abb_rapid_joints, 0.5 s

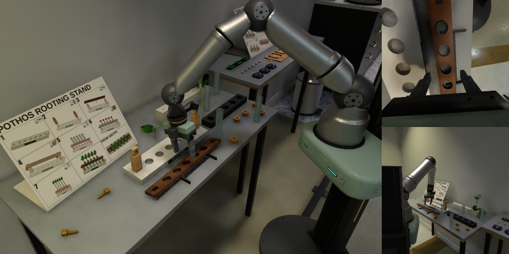R joints 40 52 28 92 -19 51 -41, 544 -163 845, -12 17 -98, -55 81 20, 68. Torso joints 542. Camera 762 638 1523, -24 -79 -57, -96 29 0
MoveAbsJ [39.8,51.9,27.8,92.1,-19.1,51.2,-40.8], vmax, fine, tool0;
g_MoveTo 68.1;
Set_torso [541.6];

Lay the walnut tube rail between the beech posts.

MoveAbsJ [39.2,53.1,27.4,92.4,-19.6,50.0,-40.9], vmax, fine, tool0;
